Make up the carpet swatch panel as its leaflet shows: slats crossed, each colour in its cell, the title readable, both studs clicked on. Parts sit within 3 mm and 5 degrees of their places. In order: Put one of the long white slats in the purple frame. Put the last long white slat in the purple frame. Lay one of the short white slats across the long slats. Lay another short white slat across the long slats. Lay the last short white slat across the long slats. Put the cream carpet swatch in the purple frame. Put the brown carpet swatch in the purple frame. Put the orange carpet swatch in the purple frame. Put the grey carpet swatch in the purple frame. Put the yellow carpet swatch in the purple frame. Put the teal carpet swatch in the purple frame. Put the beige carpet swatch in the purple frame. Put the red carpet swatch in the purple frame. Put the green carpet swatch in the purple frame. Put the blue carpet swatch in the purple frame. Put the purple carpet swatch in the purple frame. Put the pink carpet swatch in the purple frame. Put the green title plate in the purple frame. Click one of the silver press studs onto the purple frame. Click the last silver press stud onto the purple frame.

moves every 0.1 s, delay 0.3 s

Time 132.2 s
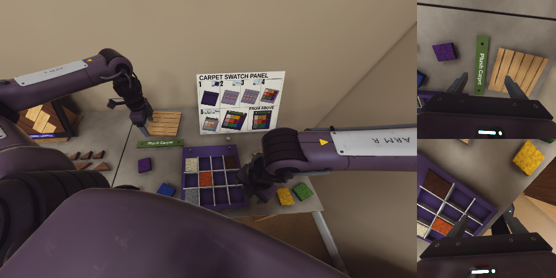C555 R536634283500600500569500427084e602536268 L429628355500600500493500600085e385547297 E522555

R542500500500518500500e523502464
R542501499500518500500e517500466
R540502500500518500500e515504468
R535502500500516499500e512505474
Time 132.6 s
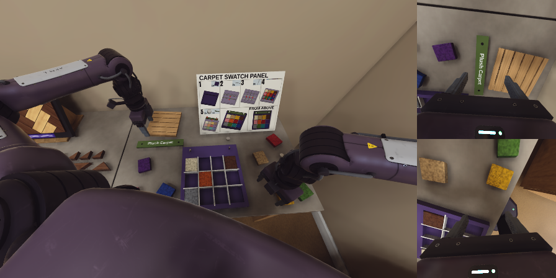C555 R555634284500600500545500411084e615537252 L428628355500600500493500600085e385547297 E522555

R527504499500512499500 L500499499
R518506500501508499500
R508508499
R502508499500501500500
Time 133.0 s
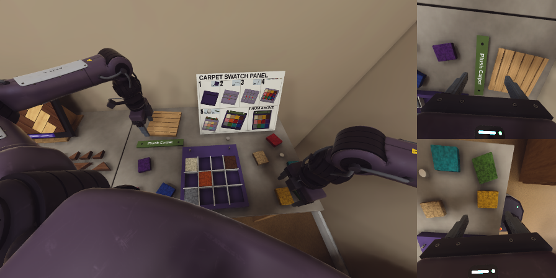C555 R572634284500600500520500402084e622539237 L428628355500600500493500600085e385547298 E522555

R500507499
R500506499
R500504499
R500502499
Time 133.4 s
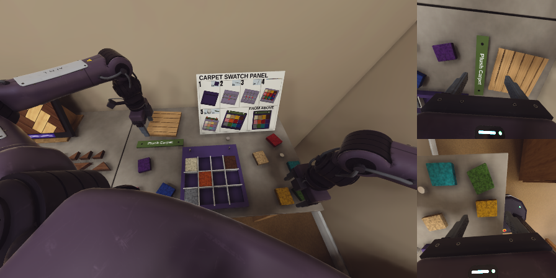C555 R577638284500600500512500401084e623541235 L428628355500600500493500600085e385547297 E522555

hold
hold
R499506498
R498514498
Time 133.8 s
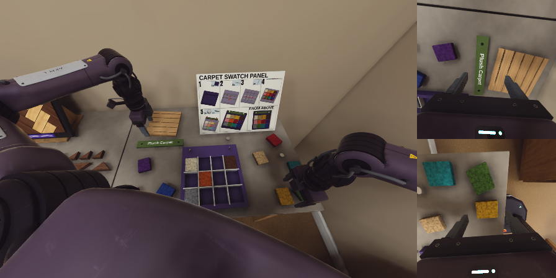C555 R577640284500600500512500401084e623542235 L428628355500600500493500600085e385547297 E522555

R498520498500501500500
R499523498
R500520498
R501514499
